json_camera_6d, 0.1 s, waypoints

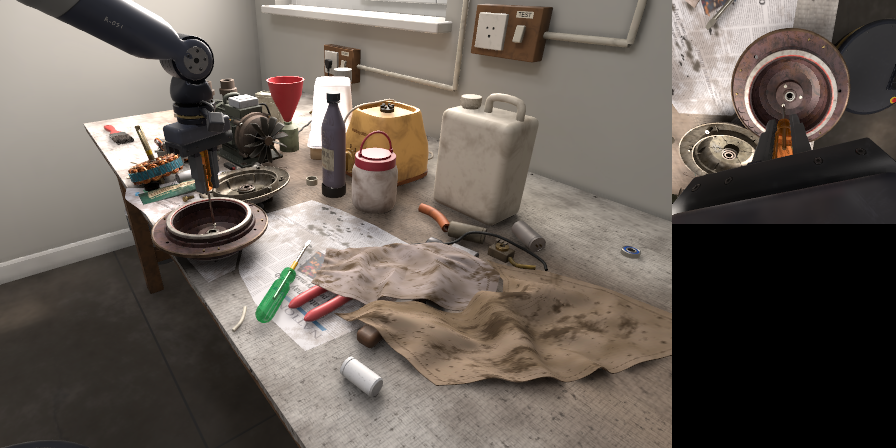R -241 -75 814, 1 87 49, -58 40 -71, 19. Base. Camera 461, 0 -87 -49
{"arm": {"position": [-0.241, -0.075, 0.814], "rotation": [0.813, 0.281, -0.509, -0.582, 0.403, -0.706], "gripper": 0.019}, "base": [0.000, 0.000, 0.000]}

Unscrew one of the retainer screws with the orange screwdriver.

{"arm": {"position": [-0.241, -0.072, 0.816], "rotation": [0.944, -0.160, 0.290, 0.331, 0.465, -0.821], "gripper": 0.000}, "base": [0.000, 0.000, 0.000]}
